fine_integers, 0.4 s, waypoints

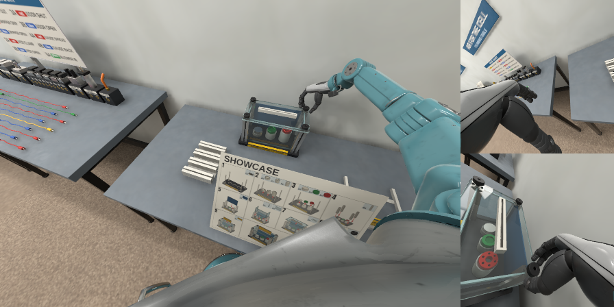R 574 -562 964, 0 0 -100, 98 17 0, 36, tips 15 21 124, 24 72 126, 7 72 125. L 424 377 1212, 0 0 -100, -100 0 0, 96, tips 15 12 123, 21 -106 124, 4 -106 125. Base. Head -20 52. Camera 128 -26 1390, 58 -21 -79, -34 -94 0
57432,-56236,96392,20179,24047,28,3590,1525,2137,12441,2390,7246,12580,657,7208,12520,42369,37715,121248,22191,-22199,1,9600,1519,1203,12308,2117,-10568,12423,411,-10621,12529,0,0,0,-3467,9064

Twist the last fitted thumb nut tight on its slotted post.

57425,-56187,96376,20134,24099,-14,2684,1525,2687,12441,2390,6645,12580,657,6758,12520,42333,37696,121274,22213,-22212,4,9600,1519,1203,12308,2117,-10568,12423,411,-10621,12529,-10,13,1,-3460,9062
